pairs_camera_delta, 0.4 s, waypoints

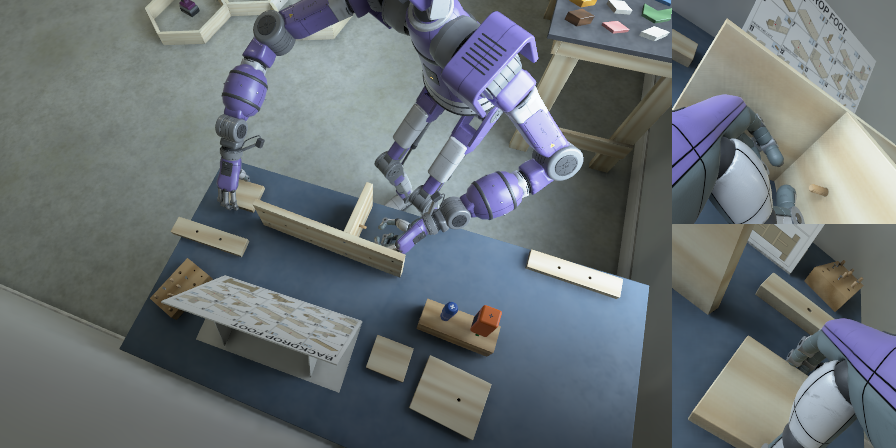R -300 -96 1367, 8 41 91, -33 87 -37, 84, tips 15 -3 125, 21 96 125, 4 97 125, -13 97 122. L 112 25 1221, -88 -15 46, 34 -87 36, 11, tips 17 -28 107, 18 -65 108, 7 -44 74, -10 -40 66. Base. Camera 1194, -8 -41 -91

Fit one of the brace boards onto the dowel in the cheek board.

R: position x=-2 y=-10 z=-21 grip=-15 thumb thumb_x=+0 thumb_y=+20 thumb_z=+1 index index_x=+0 index_y=-12 index_z=+1 middle middle_x=+0 middle_y=-7 middle_z=+0 ring ring_x=+0 ring_y=-3 ring_z=+0 | L: grip=+1 thumb thumb_x=+0 thumb_y=+0 thumb_z=+0 index index_x=+0 index_y=+0 index_z=+0 middle middle_x=+0 middle_y=+0 middle_z=+0 ring ring_x=+0 ring_y=+0 ring_z=+0 | base forward=+0 left=+0 turn_left=+0.0
